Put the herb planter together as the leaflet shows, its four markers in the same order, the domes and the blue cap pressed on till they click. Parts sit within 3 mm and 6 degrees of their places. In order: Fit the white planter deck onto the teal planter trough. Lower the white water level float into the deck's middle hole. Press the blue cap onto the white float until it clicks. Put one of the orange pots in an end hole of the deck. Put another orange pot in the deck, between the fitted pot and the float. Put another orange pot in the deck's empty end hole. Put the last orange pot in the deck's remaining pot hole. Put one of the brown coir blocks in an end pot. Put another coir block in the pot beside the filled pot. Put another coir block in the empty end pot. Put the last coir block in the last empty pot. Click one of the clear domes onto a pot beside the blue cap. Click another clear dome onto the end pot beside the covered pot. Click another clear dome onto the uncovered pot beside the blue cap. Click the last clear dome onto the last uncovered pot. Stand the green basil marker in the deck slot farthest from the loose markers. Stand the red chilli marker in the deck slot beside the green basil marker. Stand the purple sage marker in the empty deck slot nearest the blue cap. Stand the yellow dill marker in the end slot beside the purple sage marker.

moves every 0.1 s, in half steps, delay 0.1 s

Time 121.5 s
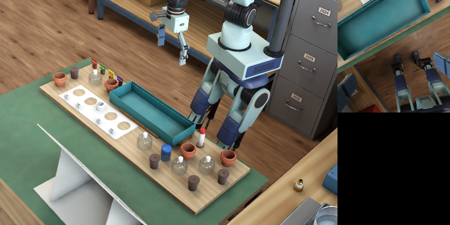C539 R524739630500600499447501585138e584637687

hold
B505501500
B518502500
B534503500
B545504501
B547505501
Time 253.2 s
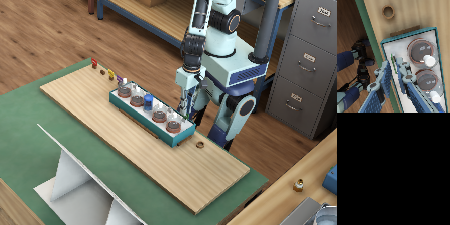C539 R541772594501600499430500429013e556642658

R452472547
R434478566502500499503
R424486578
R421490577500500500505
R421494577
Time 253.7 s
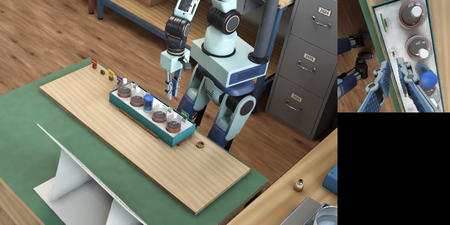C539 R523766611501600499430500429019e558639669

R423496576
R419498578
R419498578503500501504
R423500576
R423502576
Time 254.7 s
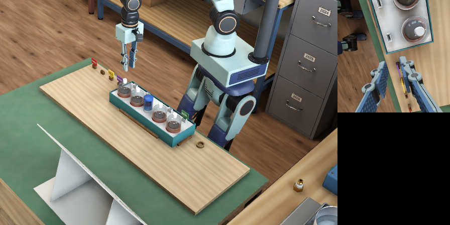C539 R478767653501600499430500428026e543642679

R423512576e453520512
R421514577
R420516575
R421520577
R424524574
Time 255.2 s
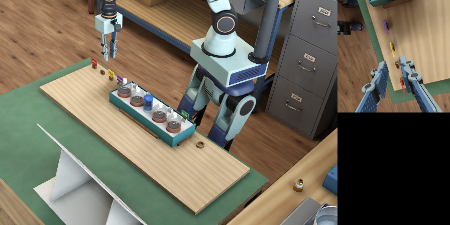C539 R457771674501600499430500428026e528650684

R432528566
R446532552
R464532534
R481528516
R493514505
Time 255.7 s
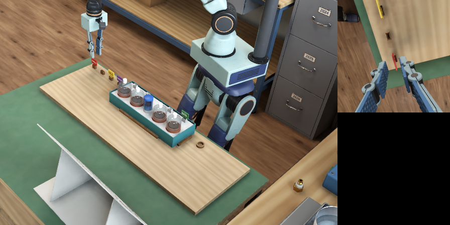C539 R444779687501600499430500428026e516659689

hold
hold
hold
hold
R498516501500500500497
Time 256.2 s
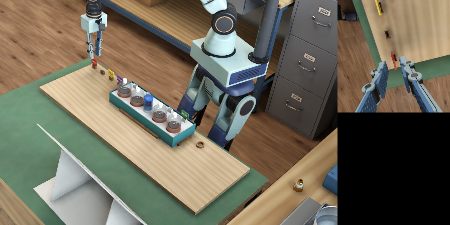C539 R444780687500600499430499428026e516659689

R498532501500500500493
R498536501
R501530502500502500489
R500522500
R500518500
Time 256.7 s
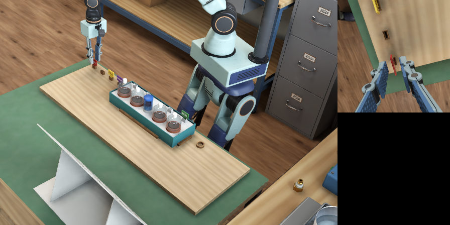C539 R443788687500600499429499429022e513662689

hold
hold
R500500500500500500485
R500500500
hold
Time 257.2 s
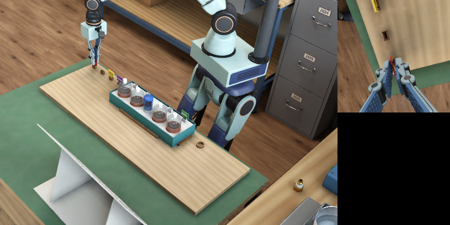C539 R443789687500600499430500429002e512663689

hold
hold
hold
R500484500
R502464499
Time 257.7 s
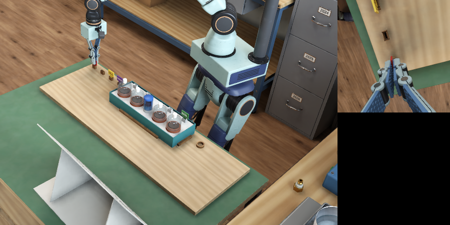C539 R443788687500600499430500429002e513662689

R508452493
R517448482
R538452461
R559460444500500500500
R570468433
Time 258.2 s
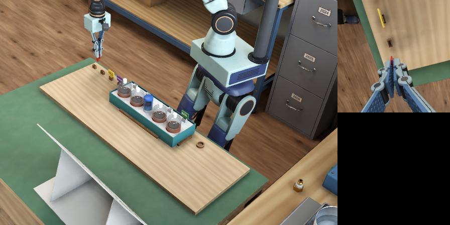C539 R451775679499600499430499429002e523653686

R575474429
R574482427
R576486426
R574488427
R576488426
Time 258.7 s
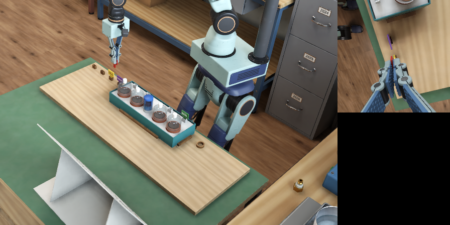C539 R472769659499600499430499429002e539644680

R574492427
R574494427
R575494424
R577494424500498500500
R576496426
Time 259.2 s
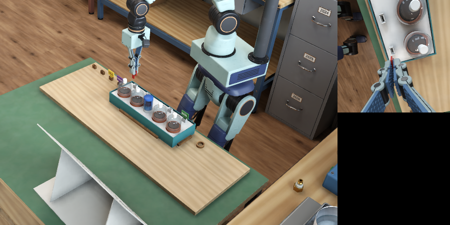C539 R493767639499600500430499429002e551640675

R576498426
R574500427
R576502426
R574504427
R572508428
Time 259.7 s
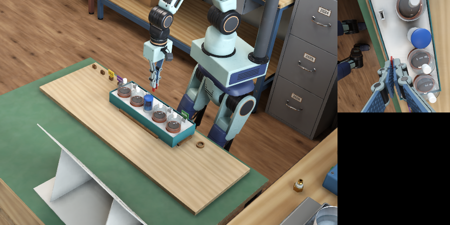C539 R514767619499600500430499429002e556639670

R568510434
R557512444
R536514462500500500500
R521514477
R510510487499500498500
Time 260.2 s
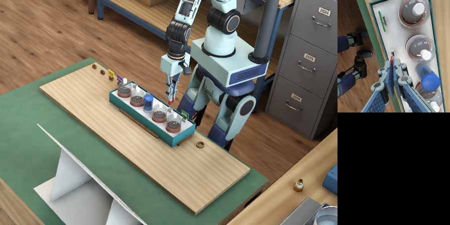C539 R528771606499600501430500429002e556640663

hold
hold
hold
R499504503497500499500
R497510503
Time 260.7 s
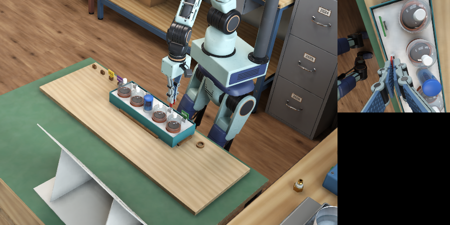C539 R528771605500600500430500429002e555641663

R497512503497500499500e500502494
R498512501
R500514500
R500518500
R500518500
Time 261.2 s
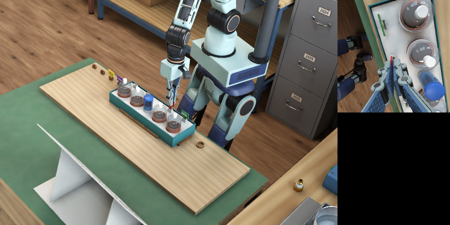C539 R528776606501600499430500429002e554641661

R501516502
R500508500
hold
hold
R500500500500500500510
R500500500500500500507
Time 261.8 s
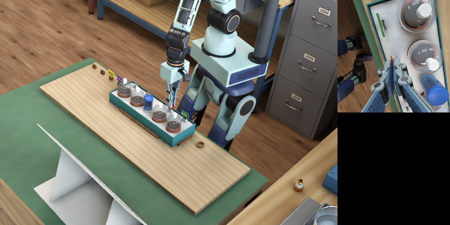C539 R528778606501600499430500429002e553642660

hold
hold
hold
hold
R500484500
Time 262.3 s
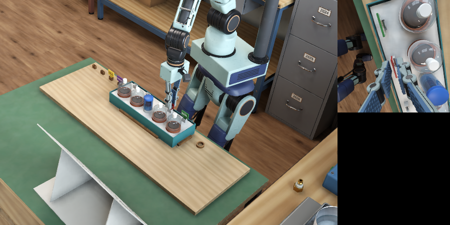C539 R528778606501600499430500429013e553642660

R499468503
R493458509
R481458518500500500503
R461464537
R443470556502500499504
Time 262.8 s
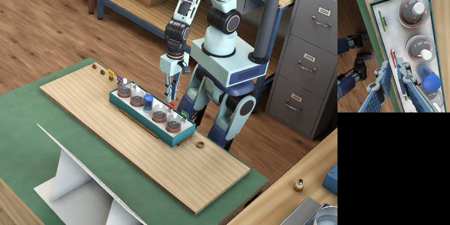C539 R525768609500600498430499428016e558639668

R434478566
R430486567500500500504
R427492570
R429496570503500501503
R426502573503500501500
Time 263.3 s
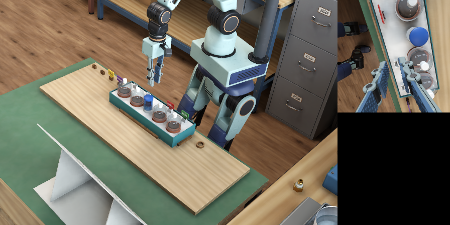C539 R506764627501600498430499429024e556638674

R427506570
R425512571
R427518570
R430526567
R436536565
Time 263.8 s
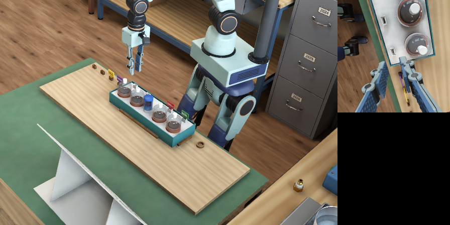C539 R486767646501600499430500428026e545641676

R449544551
R463548537
R478542520
R490530508
R498514501
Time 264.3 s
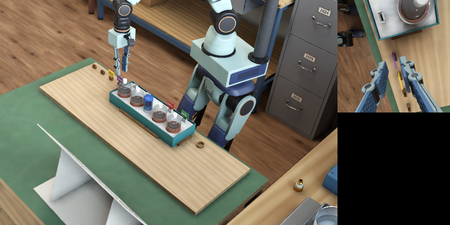C539 R475779657501600499430500428026e534647677

R500504500
hold
hold
R500516500500500500497
R500532500
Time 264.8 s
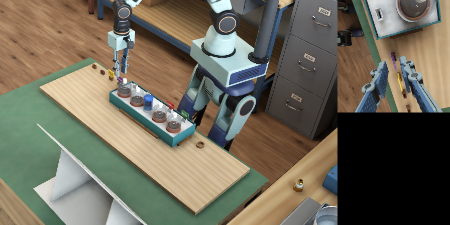C539 R475781657500600499430499429025e533647677

R498536501500500500493
R500530500500500500492
R500522500
R500516500
R500508500
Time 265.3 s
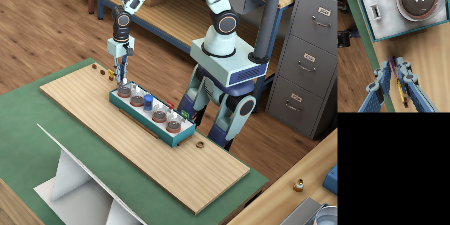C539 R474789657500600499430500429015e528650676

hold
hold
R500500500500500500485
hold
hold
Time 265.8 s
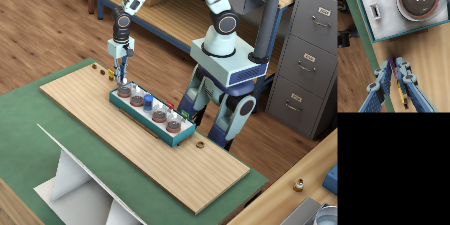C539 R474789657500600499430500429009e528650676

hold
hold
hold
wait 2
R500484500
R500466500
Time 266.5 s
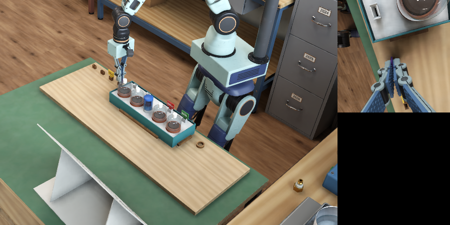C539 R475789657500600499430500429002e528650676

R506444493
R516434485
R536434466
R554446448
R563460438502500499500
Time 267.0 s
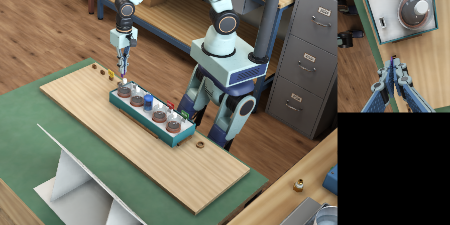C539 R480773652500600499430499429002e543642676

R569472431
R570486428
R569496431
R561504439
R550512452
